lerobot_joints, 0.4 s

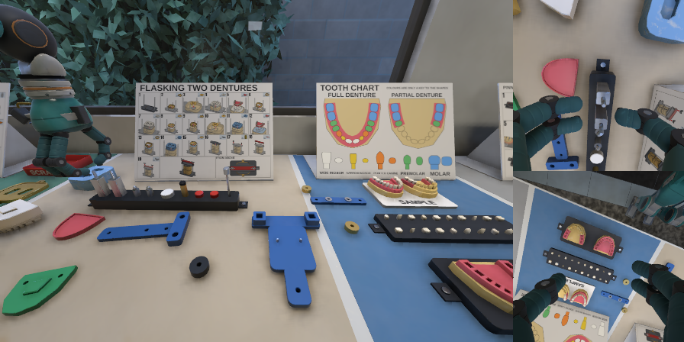R joints 90 103 -65 121 -67 95 108, 328 -363 1101, 0 0 -100, -40 92 0, 76, tips 0 -47 146, 12 46 147, -12 46 147. L joints 83 66 -86 75 -81 74 24, 532 363 898, 0 -1 -100, 100 -1 0, 32, tips 0 25 130, 12 -24 130, -12 -24 130. Torso joints 487. Base. Head 0 28. Camera 199 0 1072, 88 0 -47, 0 -100 0
{"right_j1.pos": 90.3, "right_j2.pos": 102.7, "right_j3.pos": -65.4, "right_j4.pos": 121.2, "right_j5.pos": -67.3, "right_j6.pos": 94.9, "right_j7.pos": 108.0, "right_grip.pos": 60, "right_thumb_x.pos": 0.0, "right_thumb_y.pos": -46.7, "right_thumb_z.pos": 145.8, "right_index_x.pos": 11.5, "right_index_y.pos": 46.2, "right_index_z.pos": 146.8, "right_middle_x.pos": -11.5, "right_middle_y.pos": 46.2, "right_middle_z.pos": 146.8, "left_j1.pos": 82.8, "left_j2.pos": 66.1, "left_j3.pos": -85.5, "left_j4.pos": 75.0, "left_j5.pos": -81.3, "left_j6.pos": 74.1, "left_j7.pos": 24.4, "left_grip.pos": 26, "left_thumb_x.pos": 0.0, "left_thumb_y.pos": 25.4, "left_thumb_z.pos": 129.7, "left_index_x.pos": 11.5, "left_index_y.pos": -24.0, "left_index_z.pos": 130.3, "left_middle_x.pos": -11.5, "left_middle_y.pos": -23.9, "left_middle_z.pos": 130.3, "t1.pos": 487.1, "forward.pos": 0.0, "left.pos": 0.0, "turn_left.pos": 0.0, "pan.pos": 0.0, "tilt.pos": 28.0}

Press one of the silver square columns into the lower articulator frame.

{"right_j1.pos": 90.3, "right_j2.pos": 102.8, "right_j3.pos": -65.4, "right_j4.pos": 121.2, "right_j5.pos": -67.3, "right_j6.pos": 94.8, "right_j7.pos": 108.0, "right_grip.pos": 60, "right_thumb_x.pos": 0.0, "right_thumb_y.pos": -47.1, "right_thumb_z.pos": 145.8, "right_index_x.pos": 11.5, "right_index_y.pos": 46.6, "right_index_z.pos": 146.8, "right_middle_x.pos": -11.5, "right_middle_y.pos": 46.6, "right_middle_z.pos": 146.8, "left_j1.pos": 79.8, "left_j2.pos": 63.2, "left_j3.pos": -85.6, "left_j4.pos": 70.3, "left_j5.pos": -81.6, "left_j6.pos": 71.4, "left_j7.pos": 20.8, "left_grip.pos": 26, "left_thumb_x.pos": 0.0, "left_thumb_y.pos": 25.5, "left_thumb_z.pos": 129.4, "left_index_x.pos": 11.5, "left_index_y.pos": -24.2, "left_index_z.pos": 130.3, "left_middle_x.pos": -11.5, "left_middle_y.pos": -24.2, "left_middle_z.pos": 130.3, "t1.pos": 487.0, "forward.pos": 0.0, "left.pos": 0.0, "turn_left.pos": 0.0, "pan.pos": 0.0, "tilt.pos": 28.0}
